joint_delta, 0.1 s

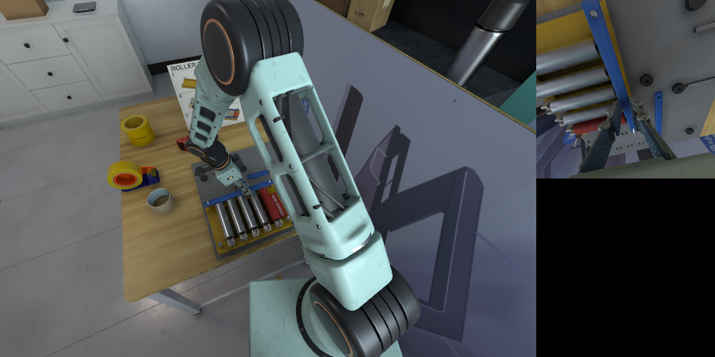R joints -29 43 9 107 -38 43 -43, 447 188 72, 11 -32 -94, 94 34 -1, 19. Torso joints 327. Camera -6 131 735, 59 -3 -80, -6 -100 0

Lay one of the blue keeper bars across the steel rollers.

R503498501503501494499510
